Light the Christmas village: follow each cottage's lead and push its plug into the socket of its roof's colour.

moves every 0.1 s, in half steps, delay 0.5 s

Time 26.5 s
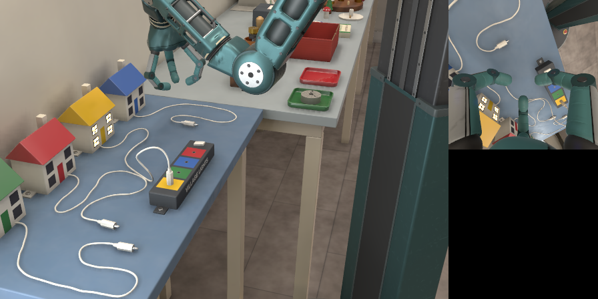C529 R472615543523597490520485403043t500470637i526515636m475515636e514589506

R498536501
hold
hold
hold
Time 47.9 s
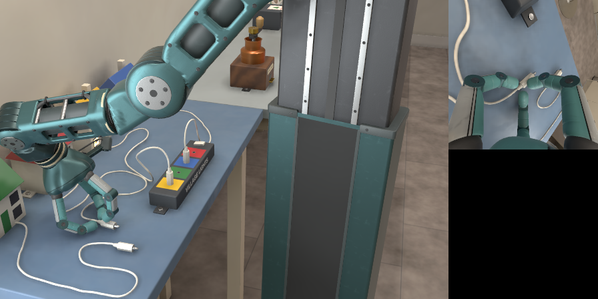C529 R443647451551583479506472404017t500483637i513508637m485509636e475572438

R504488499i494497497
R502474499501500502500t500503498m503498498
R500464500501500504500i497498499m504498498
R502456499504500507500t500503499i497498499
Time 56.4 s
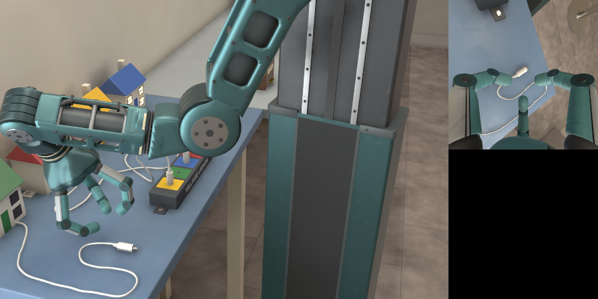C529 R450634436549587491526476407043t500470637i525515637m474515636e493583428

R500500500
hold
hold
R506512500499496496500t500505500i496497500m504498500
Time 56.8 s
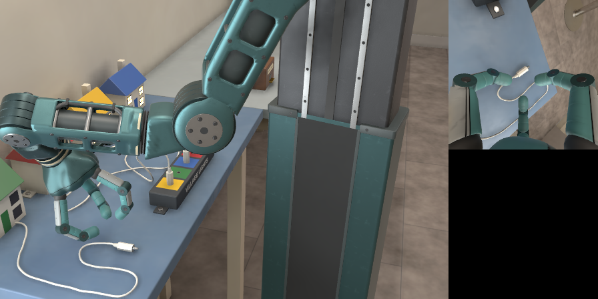C529 R450636435550586489524474406043t500470637i525515637m474515636e491582428

R515528499499494492500
R516536497499494492500t500505500i496497500m504498500
R511536496498494494500t500503500i496497500m504498500
R508534497499496496500t500503500i496497500m504498500
R504530499t500503500i496497500m504498500
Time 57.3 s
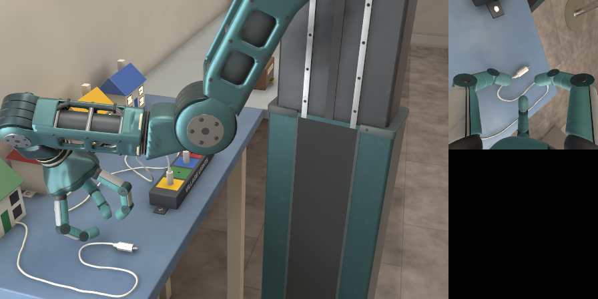C529 R450636435549586490525475406042t500470637i525515637m474515636e492582428

R500522500t500503500i495497500m504498500
R500514500500500500500t500504500i495497500m504498500
R500508500t500504500i495497500m504498500
Rt500504500i495497500m504498500
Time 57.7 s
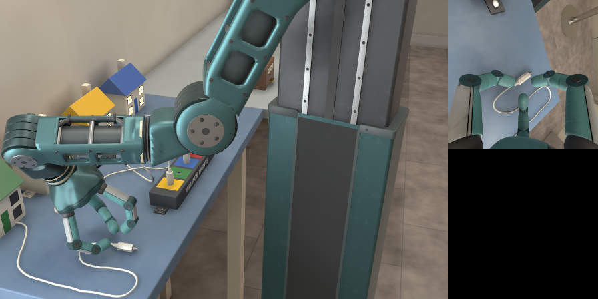C529 R453643435555583491527472408030t500476637i520511637m479512636e492582428

Rt500504500i495497500m504498500
Rt500504500i499500500m504498500
Rt500504500m504498500
R501504502t500505500m504498500
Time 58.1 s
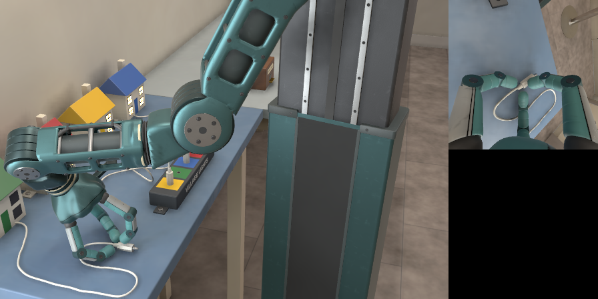C529 R453647435555583491527472408020t500481637i514508637m484509636e491581428

R501496502t500501499i497498499m502499499
R502488499t500503497i493496497m505497496
R502474499501500502500
R502464499501500504500t500504498i495497497m505497496
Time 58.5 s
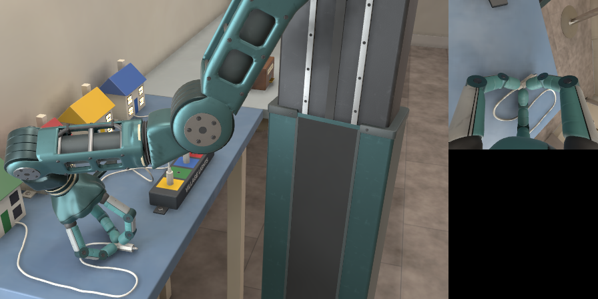C529 R453647435555583491527472408012t500486637i513507636m488507636e491581428

R502456499501500508500i496498498m506497496
R502454499501500510500
R500470500501500508500t500504497i497498498m507496495
R500490500501500502500t500505497i496498498m508495495
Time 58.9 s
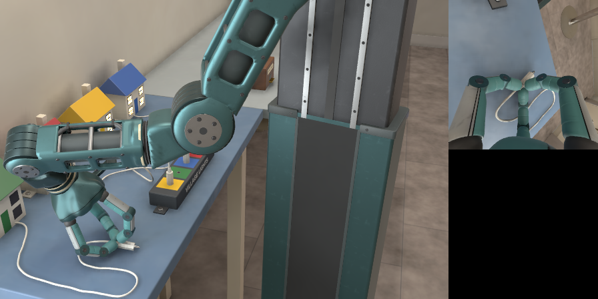C529 R453646435555583491527472408006t500488636i509505635m490506636e491582428

Rt500506496i496497497m509495494
hold
Rt500507496i495497497m509495493
Rt500506496
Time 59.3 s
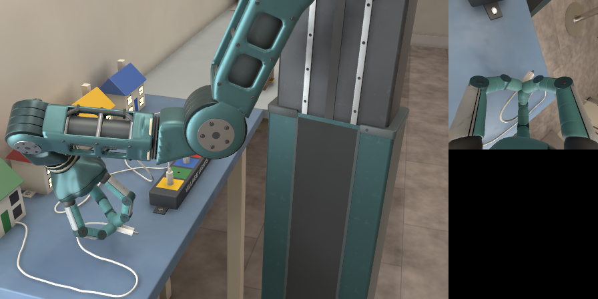C529 R453637435549587492529475408002t500489636i506503633m491505636e495583428

hold
Rt500505497i497498498m508495495
Rm507496495
Ri498499499m507496496
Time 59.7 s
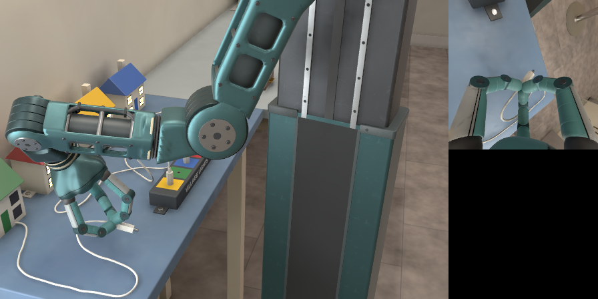C529 R453636435550587492529475408002t500489636i505503633m491505636e496584428

R501490502501498504500t500506496i496498497m508495494
R503468503506494513500t500507495i495497496m510494493
R506446506513492525500i494497496
R509432508519496538500m511494492
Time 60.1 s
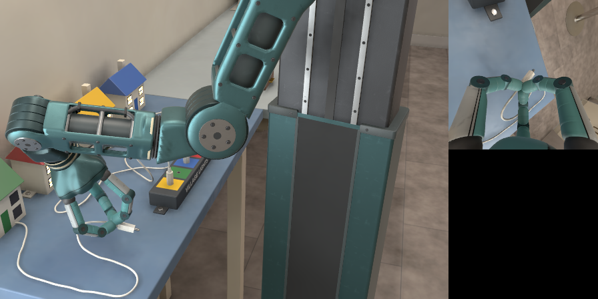C529 R453636435550587492529475408001t500490636i505503634m491505636e496584428

R515426512521502544500t500509494i492496494m512493491
R518426523520510546500t500510493i491495493m513492489
R523434539518516547500m514492489
R527450556515524546500
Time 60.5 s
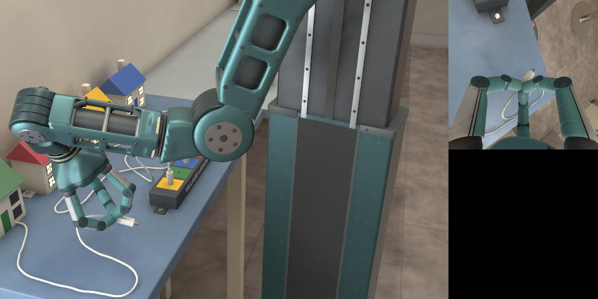C529 R453632436544590496533480408001t500490636i505503634m491505637e498584428

R533468567515528544500
R534486571515530544500
R537496572514532542500
R537500572515534539500
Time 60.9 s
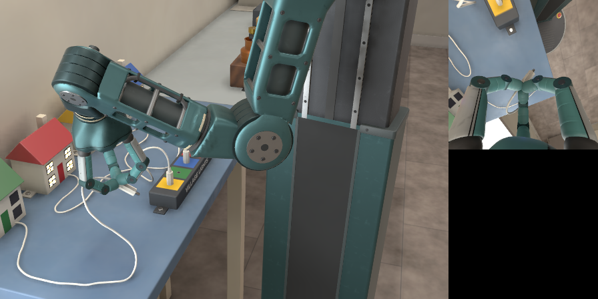C529 R456616440512599509532505405001t500490637i505503634m491505637e511588427

R535502573515536539500
R536504575515536539500
R534510575517538537500
R533526573516540535500
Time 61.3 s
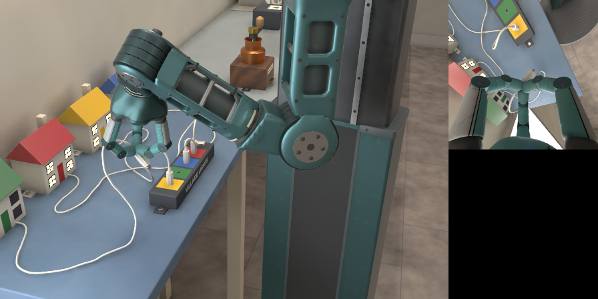C529 R462610455482596520507522403001t500490637i505503634m491505637e529590430

R530544566515538531500
R523562549515534525500
R515566533512528517500
R506556519504518507500
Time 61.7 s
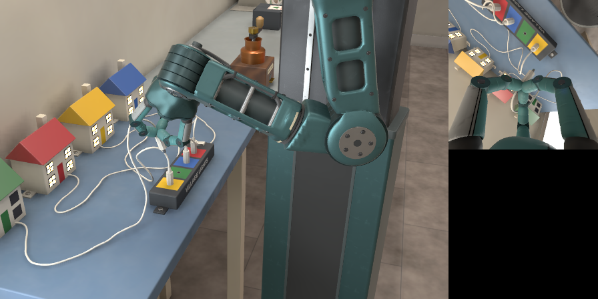C529 R469611471463585538474529408001t500490637i505503634m491505637e547587429

R501540510499510498500
Rt500509494i492496494m512493491
R500504500t500508495i494496496m511494492
hold
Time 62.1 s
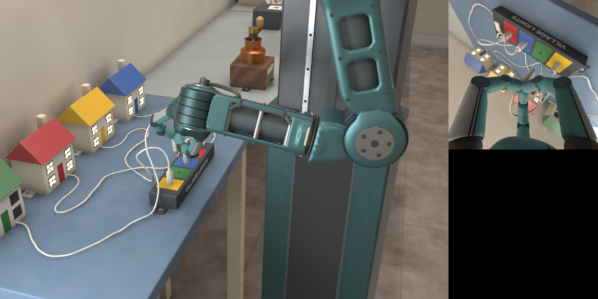C529 R475621484459571557445530422001t500490637i505503634m491505637e553585425

hold
hold
R499506498499502504500
R499514498500504506500
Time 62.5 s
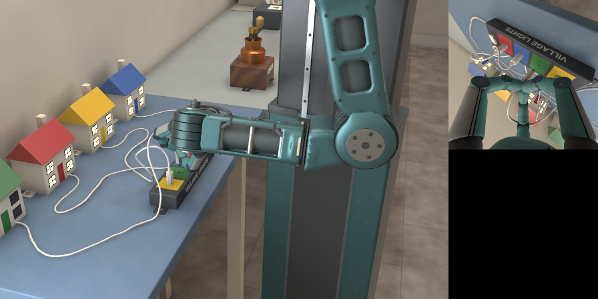C529 R475628487462571560439530426001t500490637i505503634m491505637e551586425

R499516498
R497512499
R500510500
R500512500
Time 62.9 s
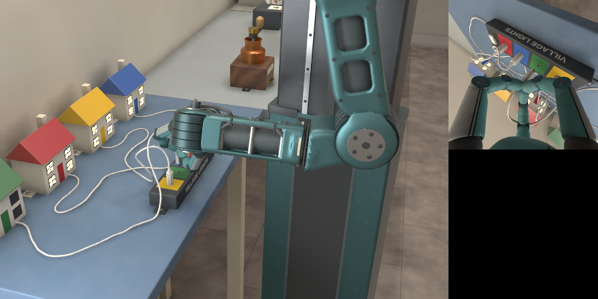C529 R475628487462571560439530426001t500490637i505503635m491505637e551586425

R500516500
R500520500i493496494m512493491
R501524502t500510493i492495493m513492490
R501526502497500499500i491495493m514492489
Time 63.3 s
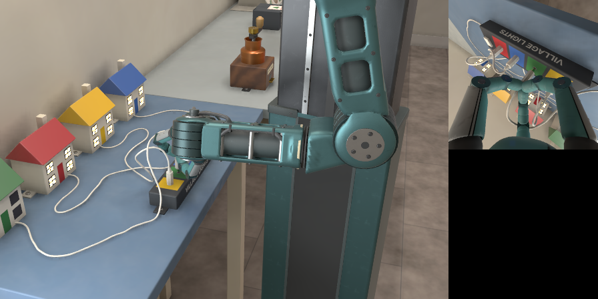C529 R475631486461569561437528427001t500490637i505503635m491505637e550586425

R499522503t500511492i490494492m515491488
hold
hold
hold
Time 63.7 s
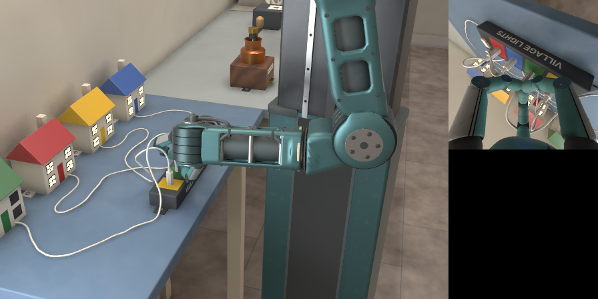C529 R475633486461569561437529428001t500490637i505503634m491505637e550586425

hold
R500512500t500508494i493496494m512493490
R500508500t500496498i505503500m500500496
R500506500t500482502i519511503m485508500
R500502500t500478502i524514504m480511501
R501496497t500482502i523513505m482511503
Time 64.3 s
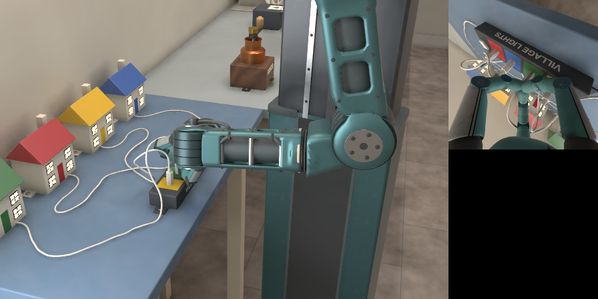C529 R475634487461569561437528428001t500490636i505503634m491505637e550586425

R506492492t500492500m488507501
R513474483497500499500i514508503m495503500
R517448475497500497500i511507503m499500500
R519418468492500494500i501501501
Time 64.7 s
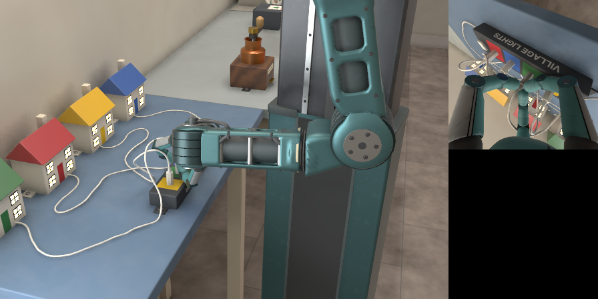C529 R475635487461570560437528427020t500479637i514508635m485509636e550587425

R521400468484500491500i497498500
R518398473484500491500i495497499
R514412478487500492500
R509434484492500494500i498499500
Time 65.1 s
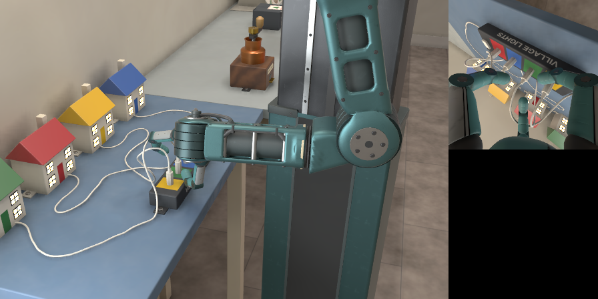C529 R477630484462571560437528427053t500467638i532518638m470517638e552586426

R505456490494500496500
R503478495
hold
hold
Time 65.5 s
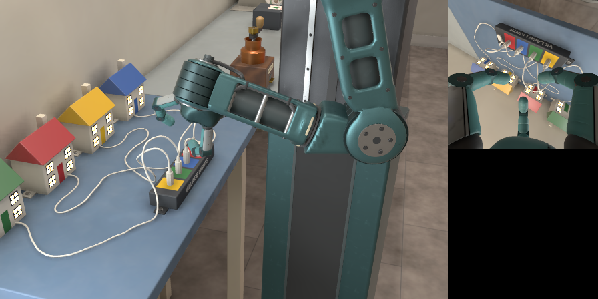C529 R481609477466578552439524424051t500467638i530517638m471517638e554585427

R500500500
hold
hold
hold
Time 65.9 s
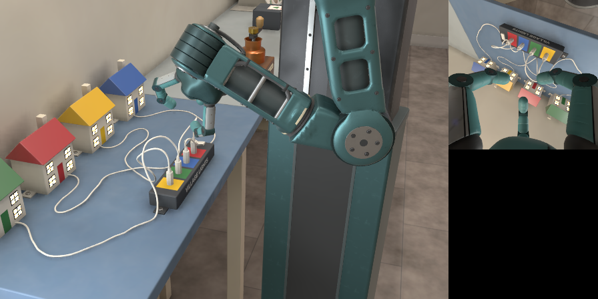C529 R482602475468581549440523423050t500467638i529517638m471517638e550587428

hold
hold
hold
hold
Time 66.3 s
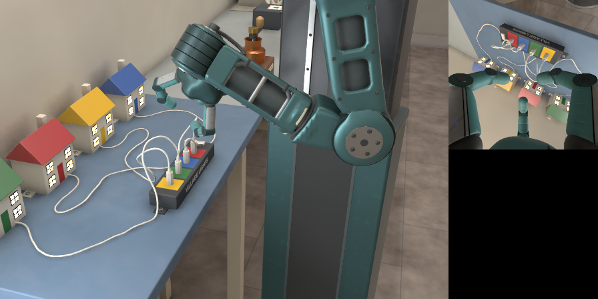C529 R482602475468581549440523424050t500467638i529517638m471517638e550587428

hold
hold
hold
hold
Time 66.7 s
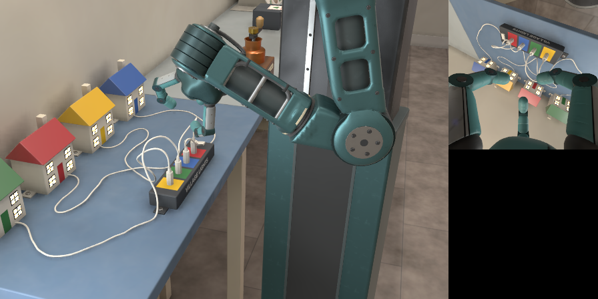C529 R482602475468581549440523424050t500467638i529517638m471517638e550587428

done
